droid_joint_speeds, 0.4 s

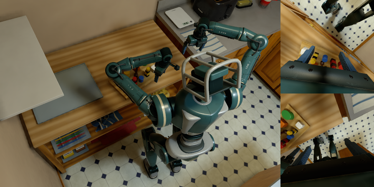R joints 149 29 -121 100 -42 87 -124, 386 -123 291, 1 0 -100, 0 -100 0, 110. L joints 103 36 -77 125 110 -99 -50, 316 97 182, 2 -2 -100, -62 78 -3, 80. Torso joints 329. Base. Camera -404 555 1299, 47 -23 -85, -29 -95 10

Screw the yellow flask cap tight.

[0.00, 0.00, 0.00, 0.00, 0.00, 0.00, 0.00, 0.00, 0.00, -0.01, 0.01, 0.02, 0.01, 0.00, 0.03, 0.27, 0.000, 0.000, 0.000, 0.000]
